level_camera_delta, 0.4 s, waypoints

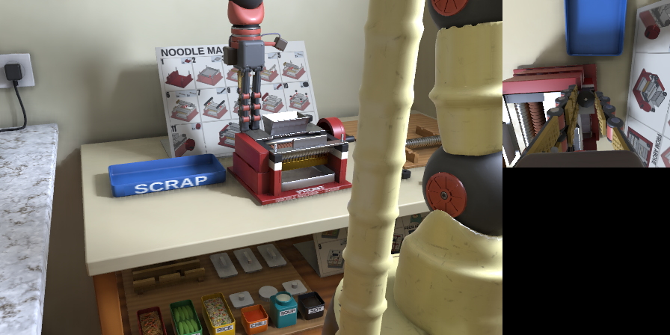R -10 301 1012, 1 100 -1, -38 1 93, 26. Camera 432, 0 38 92, 100 0 0

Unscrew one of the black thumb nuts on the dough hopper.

R500499500500485501515
